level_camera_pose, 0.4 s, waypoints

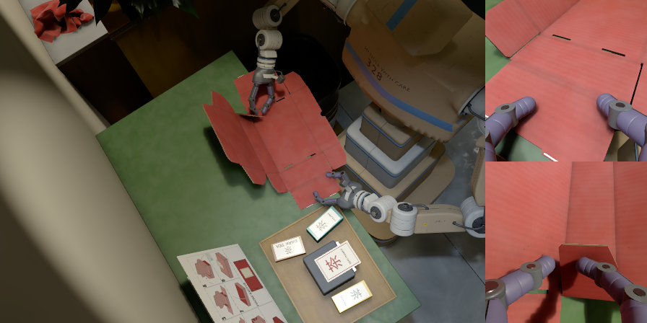R -173 1641 769, -20 61 -76, -66 -66 -36, 19, tips 0 -19 146, 0 17 146. L 26 1675 507, -71 51 50, 58 0 82, 58, tips 0 37 146, 0 -37 147. Base. Camera 2549, -13 93 33, 99 14 0
R457910442480561424434434464019t500500500i500500500 L506919377429551550558500582058t500500500i500500500 B500500500

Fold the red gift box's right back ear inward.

R455912440476562425468422446019t500499500 L507922377430553549557500582061t500497500i500494501
